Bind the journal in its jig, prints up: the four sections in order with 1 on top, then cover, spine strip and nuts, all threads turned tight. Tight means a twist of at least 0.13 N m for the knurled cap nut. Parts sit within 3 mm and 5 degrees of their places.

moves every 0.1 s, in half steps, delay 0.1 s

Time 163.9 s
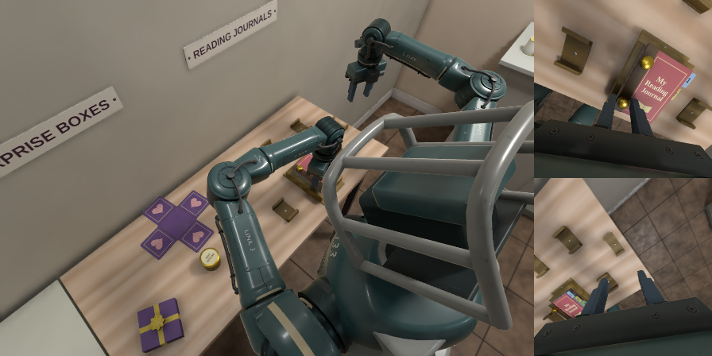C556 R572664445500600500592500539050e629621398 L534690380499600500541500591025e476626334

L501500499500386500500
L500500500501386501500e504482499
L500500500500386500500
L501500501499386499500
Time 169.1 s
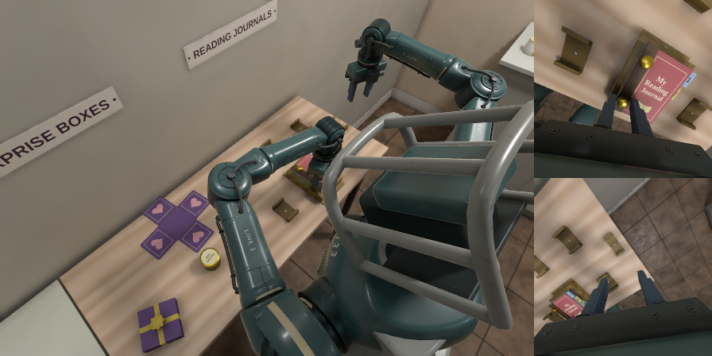C556 R572664445500600500592500539050e629621398 L534691380499600500541500591025e476626334

L500500500500386500500e504482499
L501500499499386499500
L500500500500386500500
L500500500500386500500
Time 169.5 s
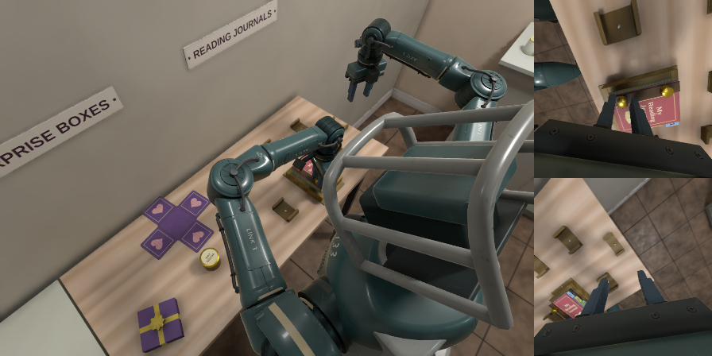C556 R572664445500600500592500539050e629621398 L534691380499600499460501592025e477623334

L501500499500386500500
L501500499497384500500
L500500500499384501500
L501498501500386500500
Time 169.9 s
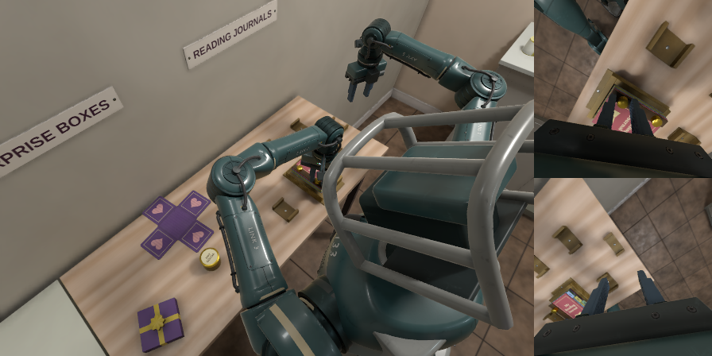C556 R572664445500600500592500539050e629621398 L534691380500600499405501532025e478620333

L500500500500386500500
L500500500500386500500
L500500500499386501500e513474496
L500500500499386501500
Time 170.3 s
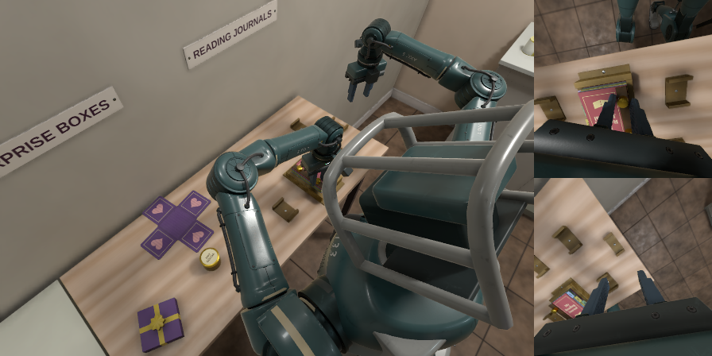C556 R572664445500600500592500539050e629621398 L534691380501600500412500452025e479617333

L500500500500386500500
L500500500500400500484
L500500500499478499500
L501500501500562500500
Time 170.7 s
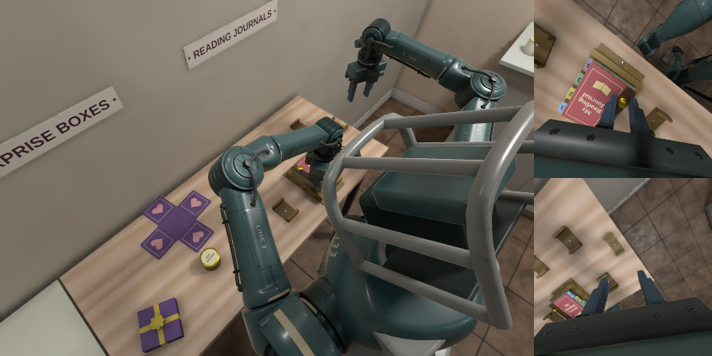C556 R572664445500600500592500539050e629621398 L534690380501600500466500406018e482611332

L500500500500606500500
L500500500501614499500
L500500500501614499500
L500500500500614500500
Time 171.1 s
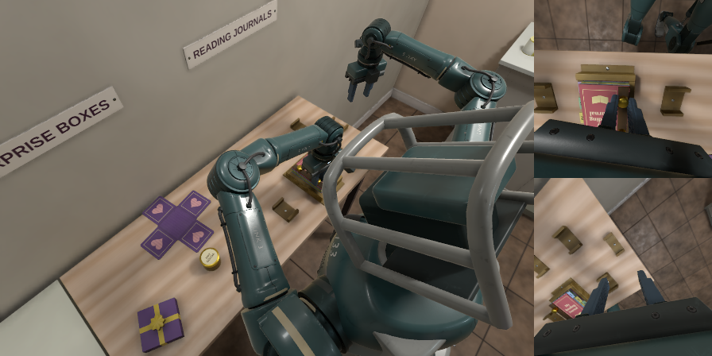C556 R572664446500600500592500539050e629621398 L534691380501600499412500453017e480615333

L500500500500614500500
L499500499501616499500
L499500499501614499500
L499500499500614500500
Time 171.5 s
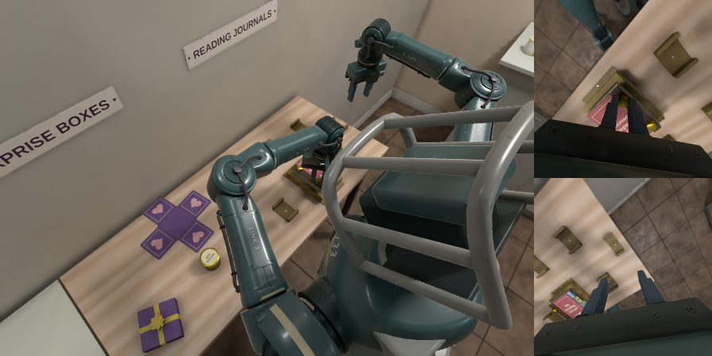C556 R572664446500600500592500539050e629621398 L534691380500600499406500534017e478620333

L499500501500614500500
L499500501500616500500e497508500
L497500500500614500500
L497500500500614500500
